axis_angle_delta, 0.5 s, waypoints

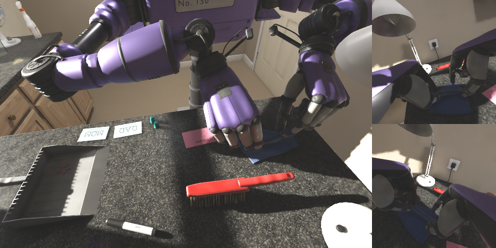R 707 29 964, 0 37 -93, 100 -1 0, 27, tips 26 45 217, 29 120 220, 9 76 130, -17 70 116, -37 68 104. L 709 137 978, 14 -38 -92, -99 1 -15, 0, tips 28 -70 215, 29 -98 217, 11 -79 109, -17 -75 98, -38 -73 89. Camera 1068 -201 1423, -71 5 -70, 14 99 -7

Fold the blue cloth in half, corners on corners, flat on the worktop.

right position: -0.1 0.0 -2.7; rotation: 0.33 -0.94 0.01 1.2; gripper: 2.7; thumb: 0.0 0.0 0.0; index: 0.1 0.0 0.1; middle: -0.2 0.0 0.0; ring: 0.0 0.0 0.0; little: 0.0 0.0 0.0
left position: 0.0 0.0 0.0; thumb: 0.0 -0.9 -0.3; index: 0.1 0.9 -0.3; middle: 0.0 0.0 0.0; ring: -0.1 0.0 0.0; little: 0.1 0.0 0.0
